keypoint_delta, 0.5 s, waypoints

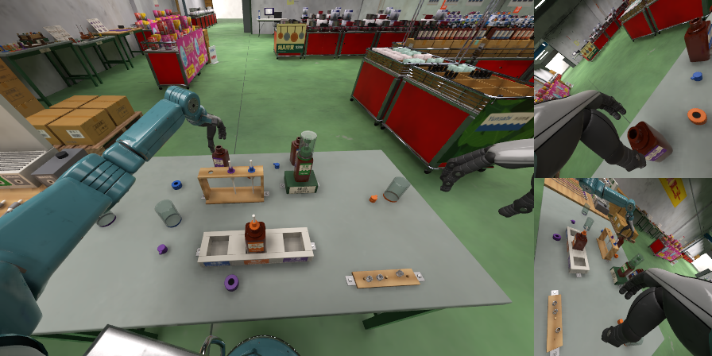R 379 249 206, 0 100 0, -68 0 73, 68, tips 15 5 124, 23 88 126, 6 88 125. L -193 388 591, 0 100 0, -21 0 -98, 76, tips 15 -1 124, 24 -92 125, 7 -92 125. Base. Head 12 45. Camera 1341, 0 70 71, 100 0 0

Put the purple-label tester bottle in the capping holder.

R500500500503500497497500503t500500500i500500500m500500500 L501562498497502499502500507t500500500i500500500m500500500 B500500500
